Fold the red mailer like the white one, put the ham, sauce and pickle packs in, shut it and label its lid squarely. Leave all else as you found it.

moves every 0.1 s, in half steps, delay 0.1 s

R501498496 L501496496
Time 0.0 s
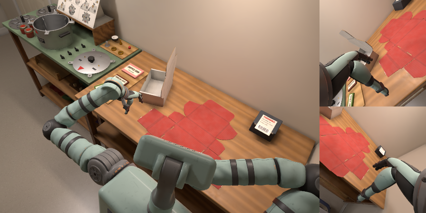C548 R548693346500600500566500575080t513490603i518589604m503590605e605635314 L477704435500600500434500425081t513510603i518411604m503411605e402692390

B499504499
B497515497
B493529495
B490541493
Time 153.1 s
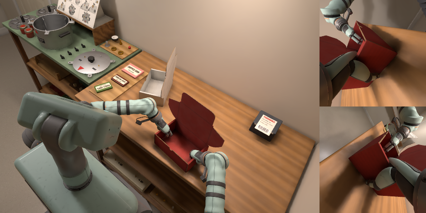C548 R553746388515597520432496573008t512528604i518546604m503551604e549714295 L517746425519596520425501566005t511471604i518454604m504452604e423698420

R495522495504502499500t500499500i500501500m500501500 L494522501495510495500t501500500i500498500m500498500
Rt501498500i500502500m500502500 Lt501499499i500497500m500497500
R501512496t501498500i500503501m500503500 L491514504t501499499i500496500m500496500
R501502496t501498500i500505501m500504500 L491502506t501500499i500495500m500496500
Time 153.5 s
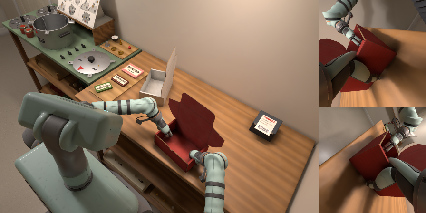C548 R552746388515597519434496575011t511526604i517546603m503552604e549714294 L517746425521596517429503570010t510475605i518454603m504451604e423698420

R501488496504498499500t501492500i500512501m500509500 L491490506497502495500t502507499i500489501m500491501
R499472496504500503500t501487500i500517501m500513501 L491474504493500495500t502514500i500484502m500486502
R497446495503502507500 L492448500491500496500t501517500i500480502m500483501
R497426495502504511500i500509501 L493428497488498500500t501516501i500482501m500482501
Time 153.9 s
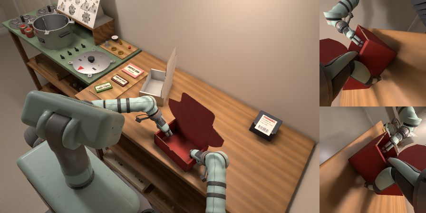C548 R553744388515597519434496575028t512519604i518558605m503561604e551713293 L516744426521597514429505570026t512481604i518443605m504442605e422697421

R497414493499506514500t500496500 L493414497485494501500t500511500
R494406489497510518500e531470506 L488408498485490503500t500506500
R483414472497522516500 L470422506485478505500
R470426455495534513500 L450438515487466504500
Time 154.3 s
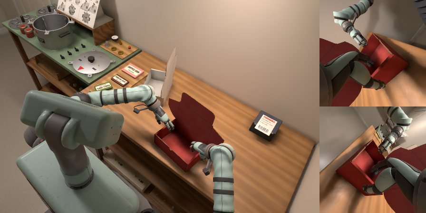C548 R551723386505598517441489580043t512511604i518567606m503567605e559706292 L514724425519598505424511564059t512497605i518425606m504425606e416686427

R462438446494540511500 L440454515491460502500
R459446441494542511500 L436464516493456503500
R461450441494542511500e512488468 L437470518493456505500
R464454444494540509500e515484476 L439472519493456505500
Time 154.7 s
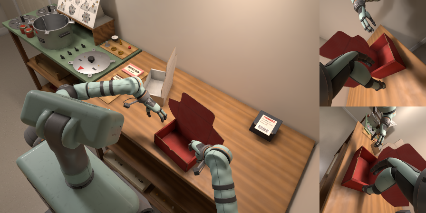C548 R543709373501599512469489594043t512511604i518567606m503567605e563703283 L500714429515599504407513536060t512497605i518425606m504424606e399679429

R470462453495536507500e519476485 L439472519493456505500
R475470462495528507500e520476494 L439470519493458505500
R486482479497514504500 L439468519495456505500
R495494493 L437470518495456505500
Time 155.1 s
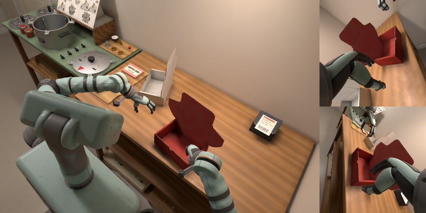C548 R537702364499600509493491599043t512511604i518567606m503567605e566699281 L486708434511599503401511502060t512497605i518425606m504424606e385669427

L439472519493458503500
L444472516495460503500
L453474513495466505500
L464480509495474503500
